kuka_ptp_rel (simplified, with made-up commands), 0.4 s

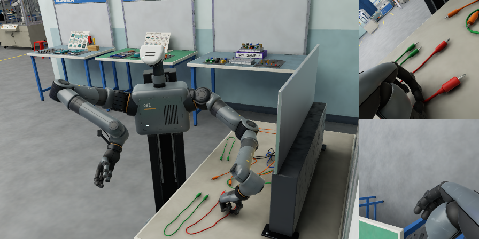R joints 111 82 -112 130 -127 71 58, 543 -241 204, 97 4 -23, -17 -55 -82, 37, tips 17 20 124, 26 73 124, 6 74 125, -13 40 67. L joints 46 51 -41 72 102 -97 -101, 552 277 -1, 0 0 -100, 56 83 0, 0, tips 19 -37 108, 24 -51 108, 6 -45 64, -14 -43 56. Torso joints 661. Base. Camera 1688 89 921, -92 0 -39, 3 100 -6

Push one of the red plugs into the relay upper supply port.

R: PTP_REL {A1 0.03, A2 0.07, A3 0.00, A4 0.08, A5 -0.01, A6 0.03, A7 0.00}
R: GRIP(36.5)
L: PTP_REL {A1 -0.05, A2 0.08, A3 0.02, A4 0.16, A5 0.03, A6 0.02, A7 0.06}
L: GRIP(13.0)
L: SET_thumb({thumb_x -1.0, thumb_y 24.0, thumb_z 5.6})
L: SET_index({index_x 3.0, index_y -25.5, index_z 5.3})
L: SET_middle({middle_x 0.0, middle_y 0.7, middle_z 8.3})
L: SET_ring({ring_x -0.1, ring_y 0.8, ring_z 7.5})
